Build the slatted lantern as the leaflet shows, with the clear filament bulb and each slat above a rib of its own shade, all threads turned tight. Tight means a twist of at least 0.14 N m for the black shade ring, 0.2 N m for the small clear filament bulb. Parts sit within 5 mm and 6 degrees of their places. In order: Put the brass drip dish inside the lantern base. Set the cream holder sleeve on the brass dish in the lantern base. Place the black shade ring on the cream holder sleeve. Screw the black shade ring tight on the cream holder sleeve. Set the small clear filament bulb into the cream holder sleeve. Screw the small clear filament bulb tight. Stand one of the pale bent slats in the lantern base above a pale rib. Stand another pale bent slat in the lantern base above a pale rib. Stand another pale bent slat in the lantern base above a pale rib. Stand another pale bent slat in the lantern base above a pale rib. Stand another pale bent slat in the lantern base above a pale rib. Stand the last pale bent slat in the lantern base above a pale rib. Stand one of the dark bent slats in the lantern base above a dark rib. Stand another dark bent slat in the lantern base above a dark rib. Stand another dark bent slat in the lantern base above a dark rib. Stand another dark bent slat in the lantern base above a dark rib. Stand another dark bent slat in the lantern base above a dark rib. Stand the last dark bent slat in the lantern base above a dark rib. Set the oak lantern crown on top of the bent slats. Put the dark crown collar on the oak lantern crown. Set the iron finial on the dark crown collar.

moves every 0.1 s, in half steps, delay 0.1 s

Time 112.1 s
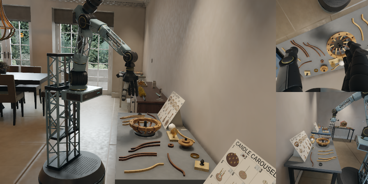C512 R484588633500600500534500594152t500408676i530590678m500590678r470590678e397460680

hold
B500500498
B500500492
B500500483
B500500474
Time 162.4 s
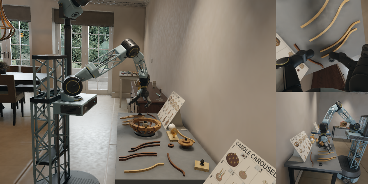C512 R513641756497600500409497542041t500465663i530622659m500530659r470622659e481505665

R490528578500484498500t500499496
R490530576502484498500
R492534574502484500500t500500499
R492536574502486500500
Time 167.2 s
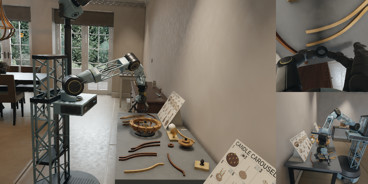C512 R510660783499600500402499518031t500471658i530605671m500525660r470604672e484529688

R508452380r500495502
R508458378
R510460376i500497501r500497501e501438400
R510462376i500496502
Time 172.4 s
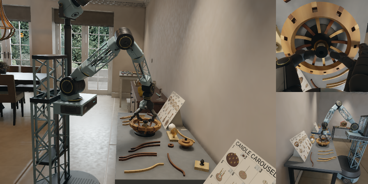C512 R520646667498600501402498518047t500464658i530619662m500534660r470618662e474490607

hold
R500484500
R500466500r500501499
R500456500
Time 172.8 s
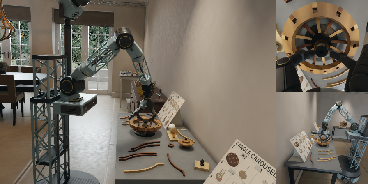C512 R520644667498600501402498518047t500463658i530625657m500534660r470624658e473489607

R500460500
R500476498
hold
hold
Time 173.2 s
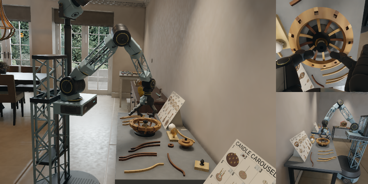C512 R519637666498600501402498518047t500463658i530625657m500534660r470624657e469485605

hold
R500500500t500498502i500498501m500502502r500499501
Rt500490511i500491507m500514511r500491507
Rt500466520i500480514m500535518r500479515
Rt500451516i500473516m500543515r500473517
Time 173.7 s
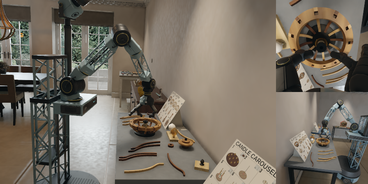C512 R520637666498600501402498518054t500461661i530621660m500538664r470622659e469485605

R500500500t500461508i500475514m500536507r500475514
hold
Rt500488498m500509500
Rt500493498m500506499
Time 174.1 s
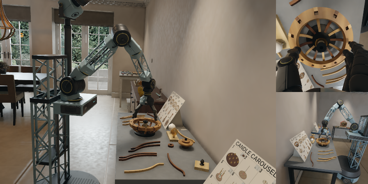C512 R520637667498600501402498518147t500415678i530593677m500584679r470594677e469485605

hold
R500494500t500502499i500495500m500497499r500495500
R500484500500498500500t500506499i500492500m500493499r500492500
R502474504500496498500t500509500i500490500m500490500r500490500
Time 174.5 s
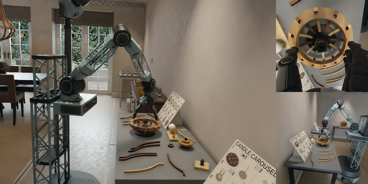C512 R520637667498600501402498518152t500409676i530590678m500588678r470590678e468485605

R504468508500494498500t500510500i500490500m500490500r500490500
R506464514500490500500t500510500i500490500m500490500r500490500
R509466518500488500500t500508500i500490500m500489500r500490500
R509476524500486500500t500506500i500489500m500489500r500489500
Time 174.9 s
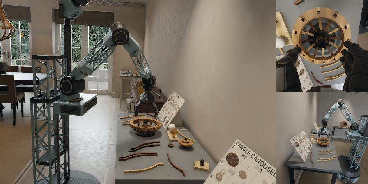C512 R520632668499600501401498515135t500419676i530578678m500577678r470578678e466482604

R511486530500484500500t500506500i500489500m500489500r500489500
R513502530500480498500t500507499i500489500m500489500r500489500e522518503
R509518522498478498500t500508499i500489500m500489500r500489500
R502530508498478498500t500508499i500489500m500488500r500488500
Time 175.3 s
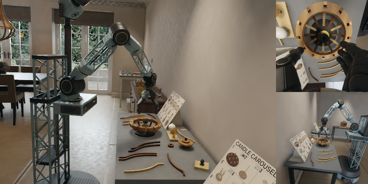C512 R523628674499600501400499501110t500428676i530563678m500562678r470563678e467484605

R500534494500480498500t500509500i500488500m500488500r500488500
R495534482500482500500t500509500i500488500m500488500r500488500
R493532476500484500500t500510500i500488500m500489500r500489500
R491528476500486498500t500511500i500488500m500489500r500489500
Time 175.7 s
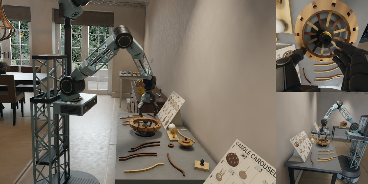C512 R523634673499600500401499487087t500438676i530549678m500548678r470549678e472488604

R491526474500486498500t500511500i500495500m500495500r500495500
R491528476500488500500t500510500i500495500m500495500r500495500
R493530480500492500500t500511500i500496500m500497500r500495500
R496528488t500511500r500496500
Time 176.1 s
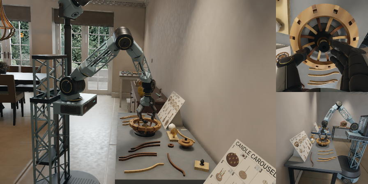C512 R521640668500600500403500476067t500449676i530540678m500539678r470540678e473490601

R498520496t500502500i500498500m500498500r500499500
R500512500t500509499i500494499m500494499r500494499
R500506500t500502500i500499500m500499500r500499500
hold
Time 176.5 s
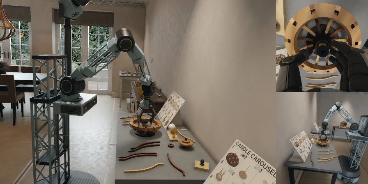C512 R521645667500600500403500475055t500457676i530536678m500535678r470536678e475492602

Rt500502500m500502500
hold
Ri500501500
hold
Rt500503500i500496500m500496500r500497500
Rt500506500i500493500m500493500r500493500
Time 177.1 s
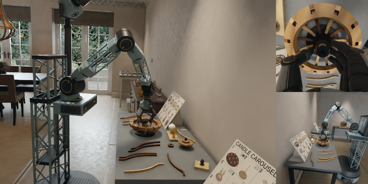C512 R521645667500600499403500475051t500461676i530536678m500536678r470535678e475492602

Rt500509500i500490500m500490500r500490500
Rt500511500i500489500m500501500r500489500
R502500500t500511500i500495500m500501500r500495500
Rt500499500i500495500r500495500
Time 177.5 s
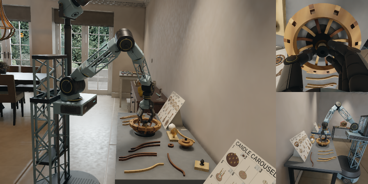C512 R521645666500600499403500475040t500470676i530525678m500533679r470525678e475492602

Rt500502499i500499500m500495499r500499500
Rt500507498i500496499m500491499r500497499
Rt500514496i500494498m500489498r500495498
Rt500515495r500494498
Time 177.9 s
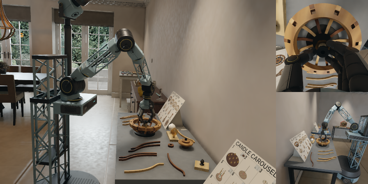C512 R521645667500600499403500475038t500472676i530521678m500532679r470522678e475492602

R500500498500516500500t500515495i500494498m500488497r500494498
R498500498500544500500m500487497r500496499
R498500498500572500500
R496500498500590500500
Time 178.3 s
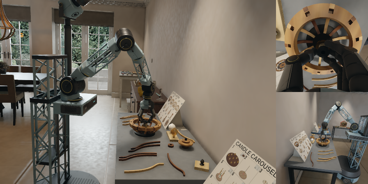C512 R521645666500600500400500495036t500473675i530515676m500533679r470516676e475491603

R496500498500600500500m500486497
R496500498500602500500
R496500498500602500500
R494500500498604500500
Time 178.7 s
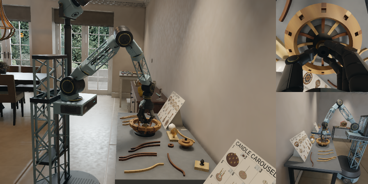C512 R521645666500600500421500562036t500473675i530515675m500533679r470515675e472486613

R494500500498606500500
R496500502498608500500
R496500502500608500500
R496500504500610500500
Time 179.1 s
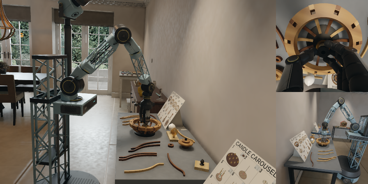C512 R520645666500600499487501599036t500474675i530515675m500533679r470515675e468482625

R496500504498612500500
R498500504498612500500
R500500504498610500500
R500500504500610498500
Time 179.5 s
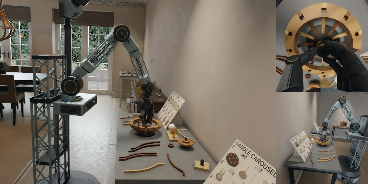C512 R519645666500600499562501578036t500474675i530515675m500533679r470515675e465479636

R502500504498610500500
R502500504498612500500
R504500504500612500500
R504500502500610500500
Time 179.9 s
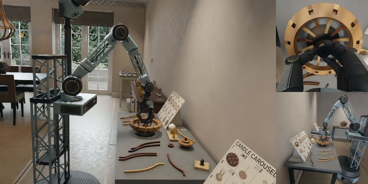C512 R519646667499600499600501510036t500473675i530515675m500533679r470515675e462478648

R506500502500610500500e487504544
R506500500498612500500
R506500498498612500500
R506500498500612500500
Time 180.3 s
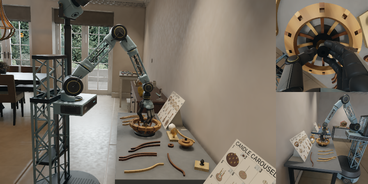C512 R519645668499600500576501435036t500473675i530515675m500533679r470515675e459479657

R506500498500612498500
R506500496500610500500
R504500496500610500500
R504500494500612500500
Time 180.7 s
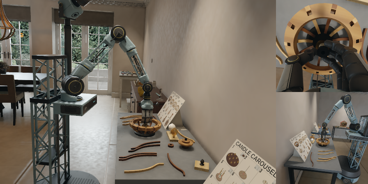C512 R520646668499600501507501400036t500473676i530515675m500532679r470515675e456480668

R504500494498612500500
R502500492498608500500
R502500492500606500500r500499500
R500500492500606498500
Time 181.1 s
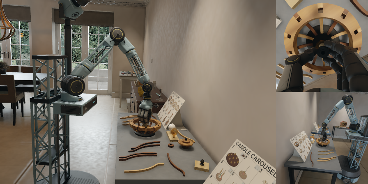C512 R521646668499600501433500425036t500473676i530515675m500532679r470515675e453484679

R500500492500606500500
R498500494500602500500
R498500496498596500500
R496500496498578500500
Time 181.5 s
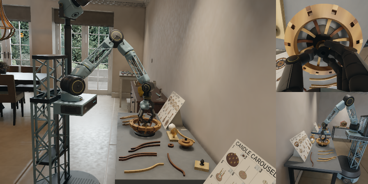C512 R521646668500600502400500491036t500473675i530515675m500532679r470514675e450488689

R498500498500556500500i500499500m500486496
R498500498500532500500
hold
hold
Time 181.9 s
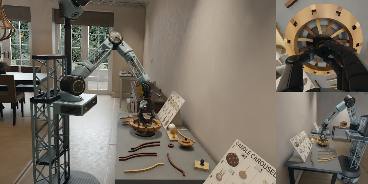C512 R521646667500600501403500526036t500474675i530514675m500533679r470514675e448492696

R498498498
Rt500512496m500487497
Rt500505499m500495499
Rt500499500m500501500
Ri500501500r500501500
Ri500502500r500502500
Rt500500499m500501500
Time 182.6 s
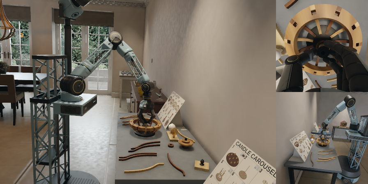C512 R521646667500600501403500526039t500472676i530514675m500534679r470515675e448492696

Rt500498500i500503500m500502500r500503500
Rt500494500i500509501m500505500r500509501
Rt500489500i500517502m500508500r500516502
Ri500517502r500516502
R500500500t500495500m500503499r500512501
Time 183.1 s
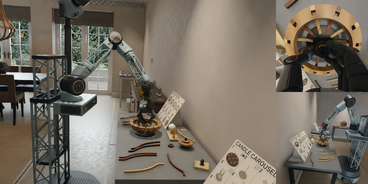C512 R520646667500600501403500526048t500467676i530523676m500538679r470523676e448492696

Ri500506501m500500499
Rm500498499
R500500500500476500500i500502500m500497500
R500500500500446500500m500497500
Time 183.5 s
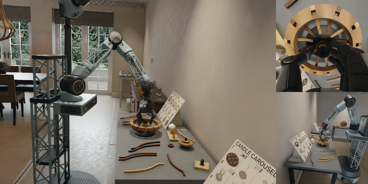C512 R520646667500600501403500526056t500461676i530535678m500541678r470535677e448492696

R500500500500422500500i500501500m500497500
R500500502500408500500m500497500
R500498504500400500500
R500498502500398500500
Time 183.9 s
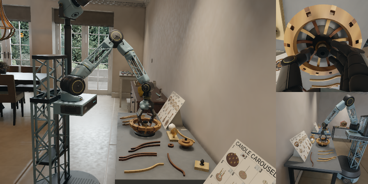C512 R521646667500600501403500475053t500461676i530536678m500538678r470535677e450488689

R500500502500396500500
R500500502500392502500
R498500502502390502500
R498498500502392500500
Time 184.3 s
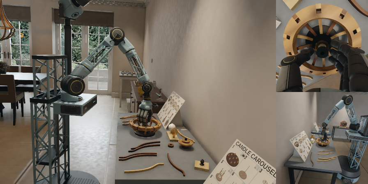C512 R520646668500600500448500415052t500461676i530536678m500536678r470535677e453483678

R498500500500392500500
R498498502500390500500
R496500502500390500500
R496500498500392500500
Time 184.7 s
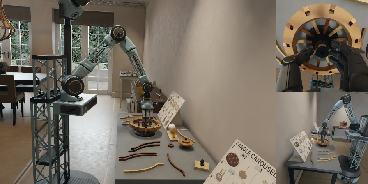C512 R520646668500600500525500403051t500461676i530536678m500536678r470535677e456480667

R496500498500392502500
R498500498500392502500
R498500498502390502500
R498500498502390500500
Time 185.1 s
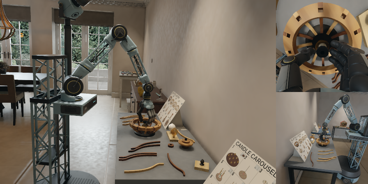C512 R520646668500600499587500451051t500461676i530536678m500536678r470535677e459479657

R498500496500392500500
R498500496500392500500
R500500498500392502500
R500500498500392502500
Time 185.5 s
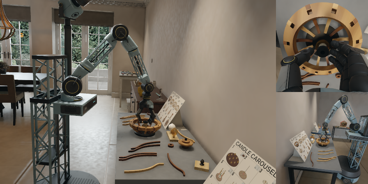C512 R519646667500600499596500528051t500461676i530536678m500536678r470535677e462478646

R500500498500390500500
R500500498500390500500
R502500496500392500500
R504500498502392500500
